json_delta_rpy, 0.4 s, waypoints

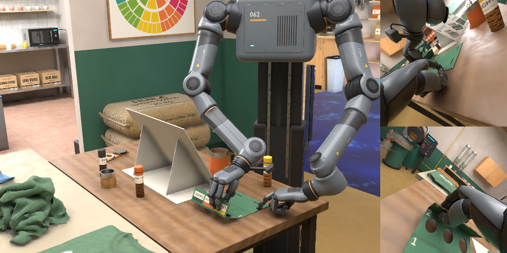R 523 -99 848, 30 -21 -93, 78 -52 36, 0, tips 17 42 122, 24 56 124, 6 56 125, -13 42 57. L 436 68 790, 1 -33 -94, -3 94 -33, 0, tips 35 -77 95, 29 -109 121, 6 -40 65, -13 -37 59. Base. Camera 1749 240 1459, -91 -32 -26, -32 95 -3

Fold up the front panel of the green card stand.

{"right": {"position": {"x": -3.5, "y": 3.6, "z": -5.9}, "rotation": {"roll": 0.5, "pitch": 0.8, "yaw": 0.1}, "thumb": {"thumb_x": 2.0, "thumb_y": 13.7, "thumb_z": -5.8}, "index": {"index_x": -1.2, "index_y": -10.7, "index_z": -3.6}, "middle": {"middle_x": 0.0, "middle_y": -12.4, "middle_z": -5.8}, "ring": {"ring_x": 0.2, "ring_y": -0.8, "ring_z": 0.4}}, "left": {"position": {"x": 1.5, "y": 5.8, "z": -16.9}, "rotation": {"roll": 4.5, "pitch": -0.2, "yaw": 0.1}, "thumb": {"thumb_x": 0.6, "thumb_y": -1.0, "thumb_z": 0.3}, "index": {"index_x": -3.0, "index_y": 25.1, "index_z": 5.0}, "middle": {"middle_x": 0.0, "middle_y": 0.1, "middle_z": 0.7}, "ring": {"ring_x": 0.2, "ring_y": 0.0, "ring_z": -0.1}}, "base": {"forward": -0.1, "left": 0.0, "turn_left": 0.1}}
